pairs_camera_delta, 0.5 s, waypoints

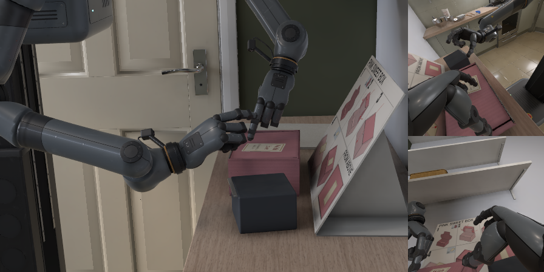R 78 -6 1304, 82 1 57, 46 -60 -65, 48, tips 17 2 124, 27 90 125, 6 44 75, -13 40 66. L 129 -23 1503, -23 85 47, 18 -44 88, 62, tips 17 7 123, 28 -99 124, 6 -44 75, -13 -40 67. Base. Camera 506, -5 -96 -27

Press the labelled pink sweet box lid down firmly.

R: position x=+20 y=+40 z=+15 rotation rx=-4.2 ry=-2.3 rz=-0.2 grip=-1 thumb thumb_x=+0 thumb_y=+1 thumb_z=+0 index index_x=+0 index_y=+0 index_z=+0 middle middle_x=+0 middle_y=+0 middle_z=+0 ring ring_x=+0 ring_y=+0 ring_z=+0 | L: position x=+1 y=+5 z=+25 rotation rx=+2.9 ry=+0.0 rz=-0.4 grip=-1 thumb thumb_x=+0 thumb_y=+0 thumb_z=+0 index index_x=+0 index_y=+0 index_z=+0 middle middle_x=+0 middle_y=+0 middle_z=+0 ring ring_x=+0 ring_y=+0 ring_z=+0
